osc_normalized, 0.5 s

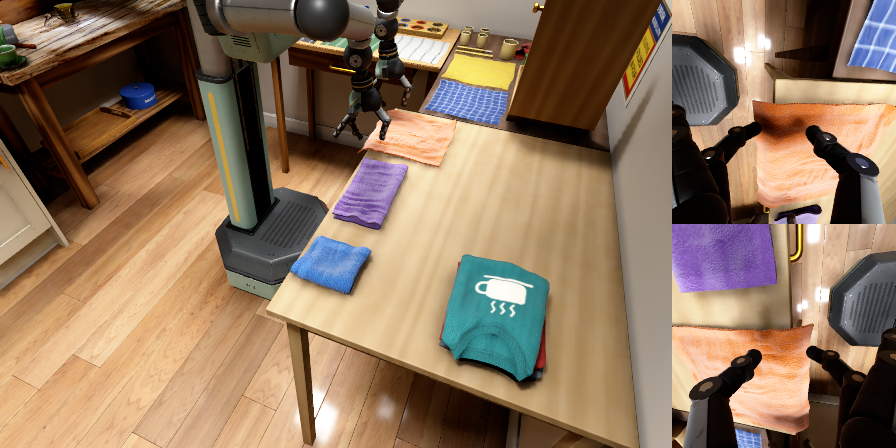R 426 -91 846, 21 2 -98, -98 0 -21, 52, tips 0 -35 145, 23 102 129, 0 34 147, -23 103 129. L 430 126 848, 22 -3 -98, 98 -1 22, 51, tips 0 35 145, 23 -103 129, 0 -34 146, -23 -103 129. Base. Camera 731 -1112 1508, -27 66 -70, 92 38 1

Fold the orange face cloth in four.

[-0.166, -0.023, -0.005, 0.030, -0.366, -0.001, 0.18, 0.000, 0.000, 0.000, 0.000, 0.000, 0.000, 0.000, 0.000, 0.000, 0.000, 0.000, 0.000, -0.171, 0.035, -0.004, -0.036, -0.358, 0.011, 0.18, 0.000, 0.000, 0.000, 0.000, 0.000, 0.000, 0.000, 0.000, 0.000, 0.000, 0.000, 0.000, 0.000, 0.000, 0.000]
